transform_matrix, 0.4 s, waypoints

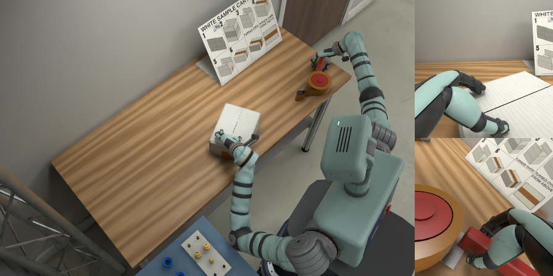R 449 -641 32, -5 25 -97, 98 18 0, 31, tips 13 15 105, 18 59 105, 4 59 105. L 560 -61 112, 21 -64 -74, -97 -21 -9, 64, tips 18 -4 105, 17 -81 106, 5 -80 105. Base. Camera 162 575 1419, 31 -38 -87, -81 -58 -4
right matrix: -0.172 0.984 -0.046 0.449 0.951 0.179 0.254 -0.641 0.258 0.000 -0.966 0.032; gripper: 0.031; thumb: 0.013 0.015 0.105; index: 0.018 0.059 0.105; middle: 0.004 0.059 0.105
left matrix: 0.096 -0.973 0.211 0.560 -0.736 -0.212 -0.643 -0.061 0.670 -0.094 -0.736 0.112; gripper: 0.064; thumb: 0.018 -0.004 0.105; index: 0.017 -0.081 0.106; middle: 0.005 -0.080 0.105
base: 0.000 0.000 0.000

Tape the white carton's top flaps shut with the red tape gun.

right matrix: -0.172 0.984 -0.047 0.450 0.950 0.179 0.254 -0.641 0.259 -0.001 -0.966 0.031; gripper: 0.016; thumb: 0.013 0.023 0.105; index: 0.018 0.053 0.105; middle: 0.004 0.050 0.106
left matrix: 0.098 -0.975 0.201 0.560 -0.740 -0.206 -0.640 -0.062 0.665 -0.086 -0.742 0.106; gripper: 0.069; thumb: 0.013 0.001 0.105; middle: 0.003 -0.080 0.105
base: 0.000 0.001 0.000
